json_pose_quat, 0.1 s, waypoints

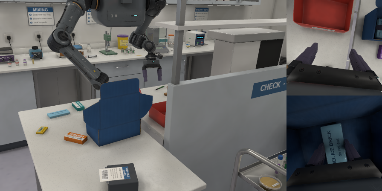R 418 -206 32, 34 3 -94, 10 -99 0, 57. L 236 129 225, 37 -6 -93, 0 -100 7, 94. Base. Camera 1613 -672 725, -82 44 -36, 46 89 3
{"right": {"position": [0.418, -0.206, 0.032], "rotation": [0.007, -0.984, -0.051, -0.173], "gripper": 0.057}, "left": {"position": [0.236, 0.129, 0.225], "rotation": [0.033, 0.982, 0.007, 0.187], "gripper": 0.094}, "base": [0.000, 0.000, 0.000]}

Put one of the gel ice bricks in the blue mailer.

{"right": {"position": [0.418, -0.206, 0.024], "rotation": [0.009, -0.984, -0.044, -0.173], "gripper": 0.072}}
